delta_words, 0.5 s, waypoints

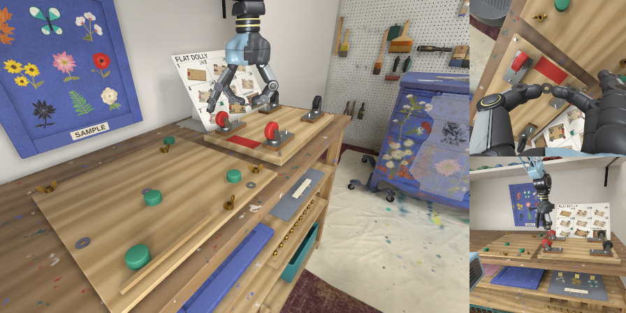R 30 171 616, -1 100 1, -100 -1 9, 16, tips 0 -22 158, 30 101 174, 0 17 160, -30 111 168. Base. Camera 321, -2 48 88, 100 4 0

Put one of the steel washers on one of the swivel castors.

R right 111 down 57 away 36 cw 10 close 15t500504499i500500500m500495497r500502499 B500500500
